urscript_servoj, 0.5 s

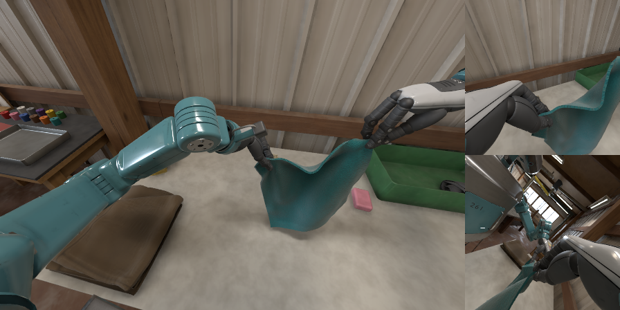R joints 76 29 -29 77 115 -102 -52, 481 -140 373, -10 41 -91, -24 88 42, 0, tips 13 39 125, 22 48 125, 5 44 124. L joints 60 31 -46 128 41 -89 88, 471 39 272, 5 -58 -81, -99 -10 2, 0, tips 15 -36 125, 22 -49 125, 4 -49 126. Torso joints 317. Base. Head 18 42. Camera 144 26 580, 71 23 -67, 31 -95 0
servoj([1.3195, 0.5043, -0.5063, 1.3366, 2.0040, -1.7788, -0.8993]) # right
rq_move(255) # right
set_thumb([0.013, 0.039, 0.125]) # right
set_index([0.022, 0.048, 0.125]) # right
set_middle([0.005, 0.044, 0.124]) # right
servoj([1.0385, 0.5326, -0.8063, 2.2320, 0.7204, -1.5452, 1.5328]) # left
rq_move(255) # left
set_thumb([0.015, -0.036, 0.125]) # left
set_index([0.022, -0.049, 0.125]) # left
set_middle([0.004, -0.049, 0.126]) # left
set_torso([0.317])
set_base([0.000, 0.000, 0.0000])
set_head([0.3144, 0.7337])

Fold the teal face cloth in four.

servoj([1.2773, 0.5382, -0.5253, 1.2985, 2.0043, -1.7841, -0.9952]) # right
set_thumb([0.016, 0.054, 0.120]) # right
set_index([0.020, 0.041, 0.122]) # right
set_middle([0.005, 0.043, 0.123]) # right
servoj([1.2464, 0.4756, -0.8646, 2.1443, 0.8484, -1.7729, 1.4049]) # left
rq_move(254) # left
set_thumb([0.016, -0.051, 0.120]) # left
set_index([0.021, -0.041, 0.122]) # left
set_middle([0.004, -0.044, 0.123]) # left
set_base([0.000, 0.000, 0.0001])
set_head([0.3123, 0.7341])
